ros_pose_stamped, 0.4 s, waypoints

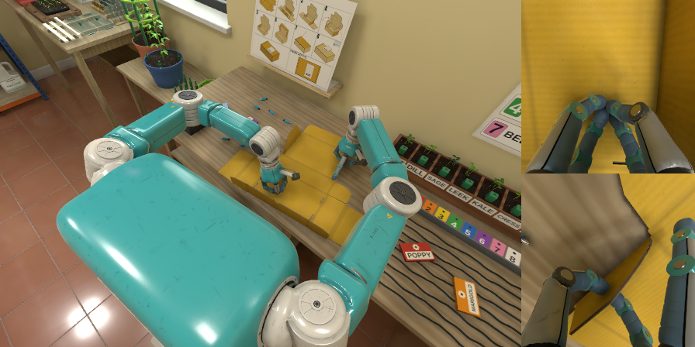R 618 -141 40, 4 0 -100, -1 100 0, 0, tips 0 -8 111, 86 0 117, 0 5 111, -86 0 116. L 386 -4 16, 5 -24 -97, -69 -71 15, 0, tips 0 7 124, 13 0 127, 0 -7 123, -8 0 123. Base. Camera -51 -229 733, 51 34 -79, 59 -81 3
right_pose: {position: {x: 0.6183, y: -0.1412, z: 0.0396}, orientation: {x: -0.005, y: 1.000, z: -0.002, w: 0.018}}
right_gripper: {position: 0.0000}
right_thumb: {thumb_x: 0.0000, thumb_y: -0.0078, thumb_z: 0.1105}
right_index: {index_x: 0.0860, index_y: 0.0000, index_z: 0.1167}
right_middle: {middle_x: 0.0000, middle_y: 0.0049, middle_z: 0.1114}
right_ring: {ring_x: -0.0860, ring_y: 0.0000, ring_z: 0.1163}
left_pose: {position: {x: 0.3862, y: -0.0039, z: 0.0163}, orientation: {x: 0.922, y: -0.366, z: 0.068, w: 0.106}}
left_gripper: {position: 0.0000}
left_thumb: {thumb_x: 0.0000, thumb_y: 0.0065, thumb_z: 0.1236}
left_index: {index_x: 0.0126, index_y: 0.0000, index_z: 0.1267}
left_middle: {middle_x: 0.0000, middle_y: -0.0066, middle_z: 0.1229}
left_ring: {ring_x: -0.0084, ring_y: 0.0000, ring_z: 0.1227}
base: {forward: 0.0000, left: 0.0000, turn_left: 0.000}

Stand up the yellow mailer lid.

right_pose: {position: {x: 0.6028, y: -0.1416, z: 0.0749}, orientation: {x: 0.030, y: 0.995, z: 0.001, w: 0.090}}
right_thumb: {thumb_x: 0.0000, thumb_y: -0.0032, thumb_z: 0.1064}
right_index: {index_x: 0.0826, index_y: 0.0000, index_z: 0.1189}
right_middle: {middle_x: 0.0000, middle_y: -0.0032, middle_z: 0.1041}
right_ring: {ring_x: -0.0764, ring_y: 0.0000, ring_z: 0.1213}
left_pose: {position: {x: 0.3868, y: -0.0038, z: 0.0060}, orientation: {x: 0.923, y: -0.365, z: 0.064, w: 0.104}}
left_thumb: {thumb_x: 0.0000, thumb_y: 0.0060, thumb_z: 0.1230}
left_index: {index_x: 0.0109, index_y: 0.0000, index_z: 0.1262}
left_middle: {middle_x: 0.0000, middle_y: -0.0060, middle_z: 0.1226}
left_ring: {ring_x: -0.0083, ring_y: 0.0000, ring_z: 0.1236}
